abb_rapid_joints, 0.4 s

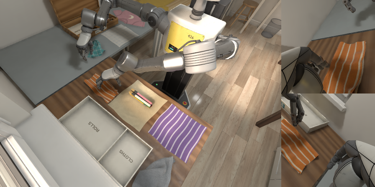R joints -1 92 4 128 77 -58 27, 520 -450 124, 0 0 -100, 96 26 0, 31, tips 13 18 134, 16 84 135, 7 47 80, -11 43 71. L joints 114 21 -112 105 54 -34 91, 570 -200 83, 1 -1 -100, -71 70 -1, 104, tips 9 10 133, 24 -108 136, 7 -112 135, -11 -112 131. Torso joints 603. Base. Camera 881 251 774, -46 -32 -83, -64 77 6
T_ROB_R: MoveAbsJ [-0.9,91.6,3.8,128.4,77.0,-57.7,27.5], vmax, fine, tool0;
T_ROB_R: g_MoveTo 31.0;
T_ROB_R: Set_thumb [13.3,18.3,133.8];
T_ROB_R: Set_index [16.3,83.9,134.9];
T_ROB_R: Set_middle [6.8,47.0,80.2];
T_ROB_R: Set_ring [-10.7,43.2,71.1];
T_ROB_L: MoveAbsJ [113.6,21.3,-111.5,105.3,53.6,-34.4,91.1], vmax, fine, tool0;
T_ROB_L: g_MoveTo 103.7;
T_ROB_L: Set_thumb [8.8,10.2,132.8];
T_ROB_L: Set_index [24.2,-107.9,136.2];
T_ROB_L: Set_middle [6.8,-111.9,135.2];
T_ROB_L: Set_ring [-11.4,-112.2,131.3];
Set_torso [602.6];
Set_base [0.0,0.0,0.0];

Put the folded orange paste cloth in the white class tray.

T_ROB_R: g_MoveTo 30.7;
T_ROB_R: Set_thumb [13.8,18.3,133.8];
T_ROB_R: Set_index [16.3,84.0,134.9];
T_ROB_R: Set_middle [6.8,47.0,80.0];
T_ROB_R: Set_ring [-10.8,43.6,70.4];
T_ROB_L: MoveAbsJ [114.5,18.9,-112.9,100.8,57.6,-25.1,79.8], vmax, fine, tool0;
T_ROB_L: g_MoveTo 96.9;
T_ROB_L: Set_thumb [9.2,5.1,133.5];
T_ROB_L: Set_index [24.7,-110.7,135.3];
T_ROB_L: Set_middle [6.8,-108.3,135.2];
T_ROB_L: Set_ring [-11.4,-108.5,131.1];
Set_base [0.1,0.0,0.0];
